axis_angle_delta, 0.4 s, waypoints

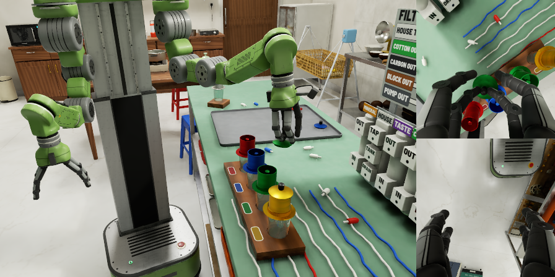R 358 -287 60, 0 0 -100, 0 100 0, 126, tips 18 -74 147, 18 74 147, -18 74 147, -18 -74 147. L 630 352 206, 13 10 -99, 57 -82 -1, 31, tips 19 23 147, 18 -23 146, -18 -16 150, -18 10 147. Base. Camera 1279 -163 579, -84 34 -42, 39 92 -4

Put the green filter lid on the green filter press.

right position: 0.0 0.0 0.0; rotation: 0.99 0.12 -0.04 0.1
left position: 5.8 -7.7 0.3; rotation: -0.01 -0.08 -1.00 8.3; gripper: 3.0; index: 0.0 0.1 0.0; middle: 0.0 1.3 -0.5; ring: 0.0 -1.5 -0.7
base: 0.0 0.0 0.0
